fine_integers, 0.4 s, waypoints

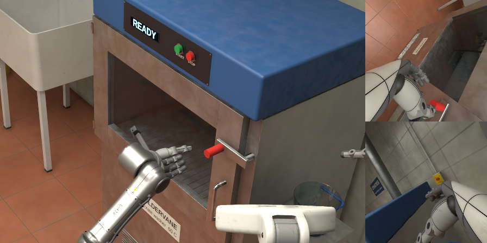R 589 -236 1330, 73 63 -28, 69 -66 30, 104, tips 9 -10 133, 25 112 135, 7 113 135, -11 113 131. L 727 207 1111, 65 -76 -4, -32 -31 90, 55, tips 13 -15 134, 25 -86 135, 6 -87 135, -11 -87 131. Camera -678 141 2185, 83 4 -56, 10 -99 7
58850,-23623,132978,-20401,-11547,-17193,10370,876,-994,13308,2491,11222,13493,654,11266,13535,-1140,11306,13135,72721,20663,111125,16690,2059,8905,5536,1281,-1527,13379,2477,-8642,13531,637,-8725,13483,-1129,-8742,13129

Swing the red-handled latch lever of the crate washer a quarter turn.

58904,-23763,132937,-20384,-11554,-17199,10370,877,-993,13309,2491,11221,13493,655,11266,13535,-1140,11305,13136,72102,17802,110490,17261,2993,7817,5560,1303,-1449,13359,2476,-8642,13529,636,-8724,13480,-1132,-8690,13127
